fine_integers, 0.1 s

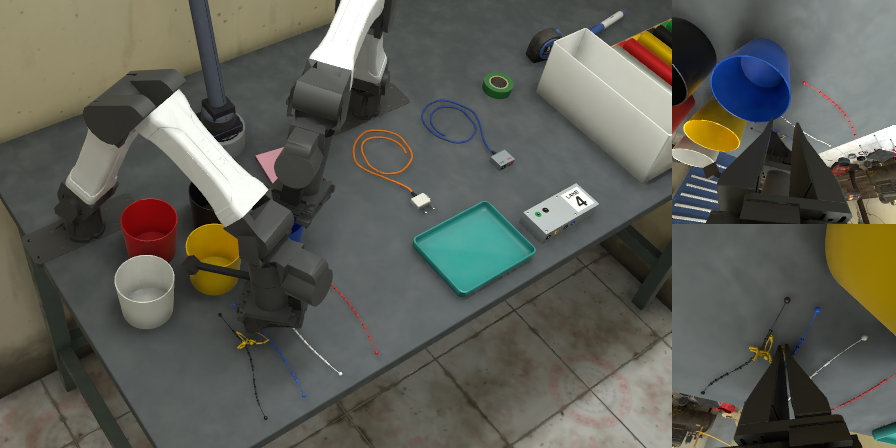R 384 -172 13, 11 8 -99, -67 74 -1, 5. L 306 -31 114, 12 -24 -96, 85 52 -2, 26. Camera 1000 -600 1188, -47 44 -77, 58 81 10
38434,-17191,1275,-10798,28066,566,454,30591,-3065,11400,14219,25332,-2207,2606

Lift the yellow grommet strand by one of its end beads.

38433,-17199,1279,-10800,28055,578,197,30591,-3046,11407,14208,25347,-2205,2606
